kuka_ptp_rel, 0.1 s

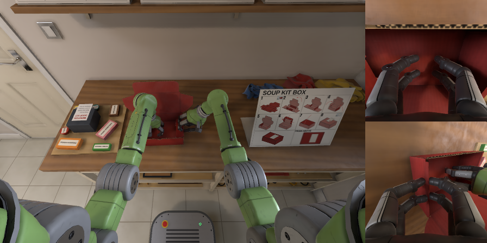R joints -7 -5 64 40 69 -113 -44, 532 -6 73, 2 54 -84, -2 84 54, 3, tips 19 -8 140, 18 11 142, -18 12 142, -18 -4 133. L joints -6 -7 67 36 36 -111 -47, 540 149 20, 8 1 -100, -2 100 1, 30, tips 18 24 148, 18 -22 147, -18 -21 147, -18 21 147. Torso joints 769. Base. Head 0 55. Camera 93 -5 746, 58 0 -82, 0 -100 0

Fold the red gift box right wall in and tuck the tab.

R: PTP_REL {A1 -0.08, A2 0.03, A3 -0.17, A4 0.01, A5 -0.36, A6 0.19, A7 -0.15}
R: GRIP(3.7)
R: SET_index({index_x 0.0, index_y 1.7, index_z 0.9})
R: SET_middle({middle_x 0.0, middle_y 1.6, middle_z 0.8})
R: SET_ring({ring_x 0.0, ring_y -1.3, ring_z 0.6})
L: GRIP(43.1)
L: SET_thumb({thumb_x 0.3, thumb_y -1.3, thumb_z -1.0})
